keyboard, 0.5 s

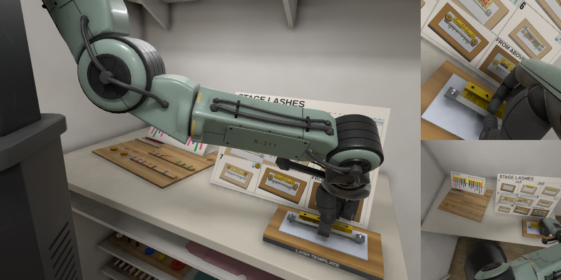R 255 350 471, 0 100 0, 54 0 84, 0, tips 22 42 129, 25 66 132, 8 53 78, -14 51 69. Base. Camera 384, 1 32 95, 100 -3 0

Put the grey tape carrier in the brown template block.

> r5 z5 thumb 0 -4 0 index -1 4 0
